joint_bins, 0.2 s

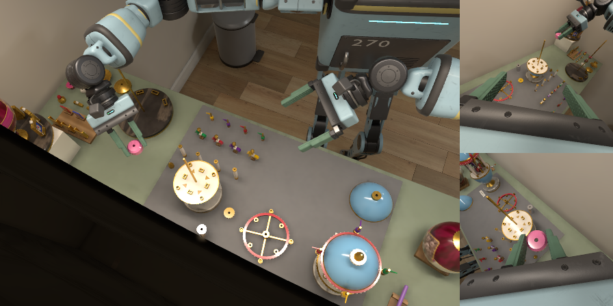R joints 65 90 -40 70 126 -75 -63, 457 -623 267, 52 45 -73, 65 -76 -1, 37. L joints 118 3 -89 106 -127 45 -124, 398 -232 342, 34 -80 -50, -92 -38 -1, 110. Torso joints 468. Base. Camera 791 -258 1051, -39 -14 -91, -14 99 -9

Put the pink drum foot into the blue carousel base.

137 133 141 150 115 125 163 71 128 128 128 128 128 128 128 255 128 128 128 128
